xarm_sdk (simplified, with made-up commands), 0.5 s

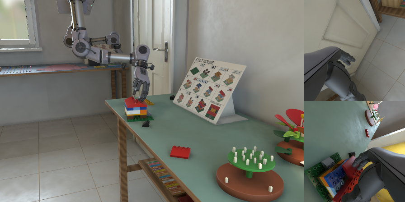R 334 -471 109, -40 -1 -92, 32 -94 -13, 73, tips 15 2 124, 24 90 125, 5 90 125, -11 40 66, -27 37 59. L 220 357 152, -46 26 -85, -88 -2 47, 96, tips 15 12 123, 26 -105 124, 5 -106 125, -16 -106 122, -39 -101 104. Base. Camera 254 -1757 428, 11 96 -26, 99 -12 0
right.set_servo_cartesian([334.4, -470.7, 108.6, -172.0, 22.4, 21.8])
right.set_gripper_position(644)
right.move_thumb(15.2, 2.5, 124.4)
right.move_index(24.4, 90.0, 125.2)
right.move_middle(5.0, 90.5, 125.5)
right.move_ring(-11.3, 40.1, 65.8)
right.move_little(-27.0, 37.4, 59.2)
left.set_servo_cartesian([219.7, 357.1, 151.6, 150.7, 13.7, -96.0])
left.set_gripper_position(850)
left.move_thumb(15.0, 12.0, 123.1)
left.move_index(25.9, -105.4, 124.4)
left.move_middle(5.0, -106.2, 125.3)
left.move_ring(-16.1, -106.3, 121.7)
left.move_little(-39.4, -100.6, 104.0)
base.move(0.0, 0.0, 0.0)

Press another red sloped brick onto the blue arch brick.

right.set_servo_cartesian([324.1, -464.1, 86.2, -170.9, 22.8, 22.3])
right.set_gripper_position(652)
right.move_thumb(15.2, 2.3, 124.5)
right.move_index(24.7, 90.8, 125.4)
right.move_middle(5.0, 90.6, 125.6)
right.move_ring(-11.4, 40.1, 65.9)
right.move_little(-27.4, 37.2, 58.5)
left.set_servo_cartesian([218.3, 358.3, 151.7, 150.6, 13.7, -96.0])
left.move_little(-39.7, -102.0, 103.2)
base.move(-0.1, 0.2, 0.0)
